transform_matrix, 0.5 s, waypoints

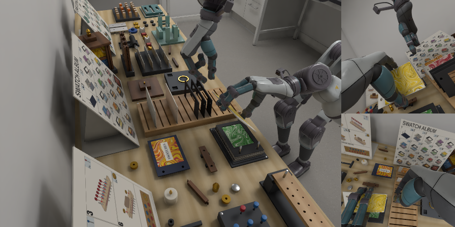R 853 62 221, -27 36 -89, 84 -37 -40, 0, tips 22 46 153, 25 71 154, 9 55 82. L 824 178 156, 70 -11 -71, -70 10 -71, 97, tips 21 3 153, 30 -116 155, 6 -114 155. Base. Camera 1244 590 650, -33 -66 -67, -89 45 -1
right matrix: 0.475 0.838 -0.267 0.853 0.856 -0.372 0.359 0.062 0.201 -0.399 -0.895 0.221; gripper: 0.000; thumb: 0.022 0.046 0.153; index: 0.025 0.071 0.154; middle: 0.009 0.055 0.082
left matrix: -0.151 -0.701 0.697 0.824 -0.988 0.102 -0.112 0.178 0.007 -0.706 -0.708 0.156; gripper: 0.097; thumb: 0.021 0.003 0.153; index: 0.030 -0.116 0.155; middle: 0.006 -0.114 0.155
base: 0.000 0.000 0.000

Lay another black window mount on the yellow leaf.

right matrix: 0.391 0.921 0.006 0.809 0.876 -0.374 0.303 -0.032 0.282 -0.113 -0.953 0.175; gripper: 0.001; thumb: 0.021 0.045 0.153; index: 0.024 0.071 0.154; middle: 0.008 0.055 0.092
left matrix: -0.171 -0.907 0.384 0.808 -0.984 0.140 -0.110 0.185 0.046 -0.397 -0.917 0.133; gripper: 0.083; thumb: 0.022 -0.017 0.155; index: 0.029 -0.102 0.156; middle: 0.006 -0.110 0.155
